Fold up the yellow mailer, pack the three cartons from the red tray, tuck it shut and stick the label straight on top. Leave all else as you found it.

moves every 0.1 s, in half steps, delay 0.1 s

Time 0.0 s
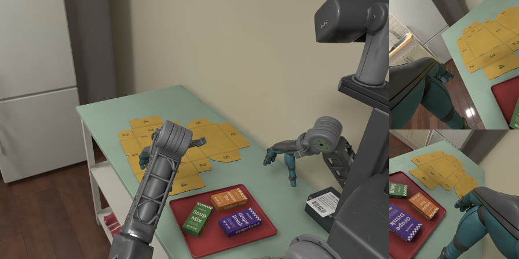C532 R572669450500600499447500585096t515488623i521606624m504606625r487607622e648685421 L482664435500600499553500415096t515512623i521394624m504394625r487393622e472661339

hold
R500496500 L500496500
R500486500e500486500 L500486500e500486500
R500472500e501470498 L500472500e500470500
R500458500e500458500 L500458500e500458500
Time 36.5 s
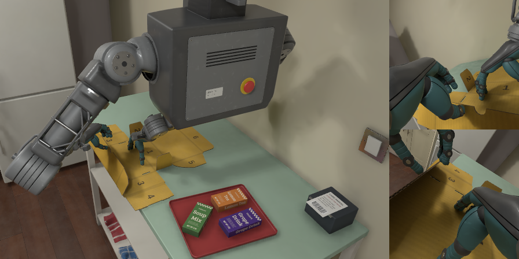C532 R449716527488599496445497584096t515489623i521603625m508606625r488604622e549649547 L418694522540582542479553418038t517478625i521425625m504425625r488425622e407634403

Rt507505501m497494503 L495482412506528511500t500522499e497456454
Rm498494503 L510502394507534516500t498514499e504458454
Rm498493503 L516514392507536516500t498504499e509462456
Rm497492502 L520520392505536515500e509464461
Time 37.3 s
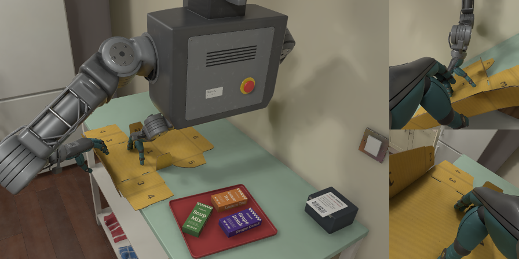C532 R448716526488599495445497583096t515489623i521603625m506606625r488604622e549649548 L422696483539586532437550441070t516496624i521411625m504411625r488410622e410618385

Rm496490503 L521520394503536514500e504460474
Rm496489503 L519516411502530512500e504468480
Rm496489503 L514512432503522510500e514484482
Rm496488503 L509506463502512505500e515496489
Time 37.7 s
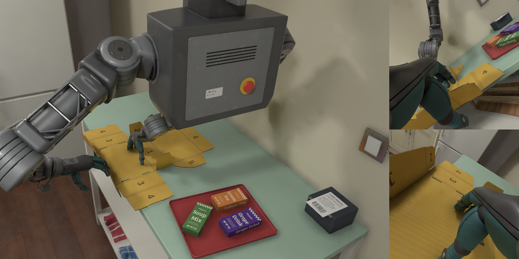C532 R448716526488599496444497583096t514489623i521603625m505606625r488604622e549649548 L426700462537589526420544461070t516496624i521411625m504411625r488410622e412611380

Rt509505501 L504504484e508502497
Rm496487503 Le499502502
hold
Rm496487503
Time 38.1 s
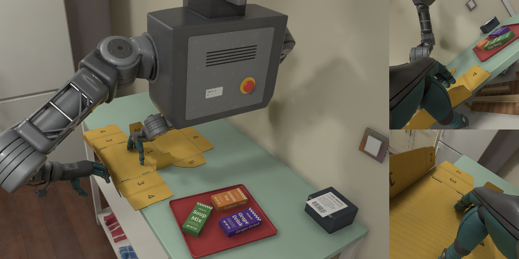C532 R448716526488599496444497583096t514489623i521603625m505606625r488604622e549649548 L426700460537590525418544462070t516496624i521411625m504411625r488410622e413611380

Rm496486503
L504502495
Rt510505501m496485502 L505502493
hold
hold
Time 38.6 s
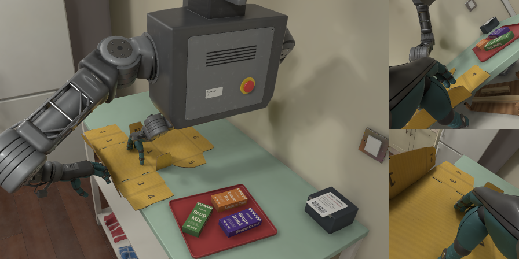C532 R448716526488599496444497583096t514488623i521603625m504605625r488604622e549649548 L426700460537590525419544462070t516496624i521411625m504411625r488410622e414611380

Rm496485503
Rm496484503
L498500504498498499500t499490500i500510500m500510500r500509500
Rt509506501 L492498525498492495500t499488500i500512500m500512500r500512500
L482496551497482492500t500488500i500512500m500512500r500512500
Rm496483502 L474494576496474488500t500498500i500501500m500501500r500506500
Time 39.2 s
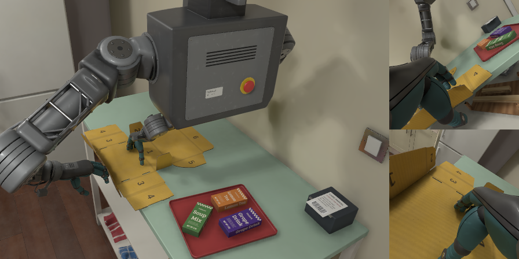C532 R448716526488599496444497582096t514488623i521603625m504605625r488604622e549649548 L424700465538589526422546457049t515485624i521422625m504422625r488421622e413614381

Rt508506501 L468492590497468486500t501485498i500508499m500504499r500504500e487540532
L465492598497466486500t500497500i500503500m500503500e488542536
Rt507506501 L464492595495464485500t500501500i500501500m500501500e489542537
Rt507506501m497482503 L465492596496464483500t500504500i500499500m500501500e493544538
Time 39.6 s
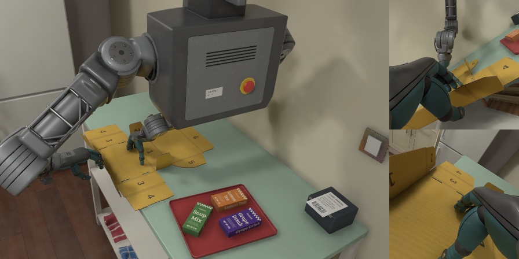C532 R448716526488599496444497582096t514488622i521603625m504605625r488604622e549649548 L417698486540586533440551439039t515479624i521426625m504425625r488425622e410622389

Rt506506501 L465494598496464483500t500502500m500501500e494544541
L465492598497466486500t500499500e495542543
Rt505506501 L471496594497468486500e497540544
L485506580496472488500e501538539
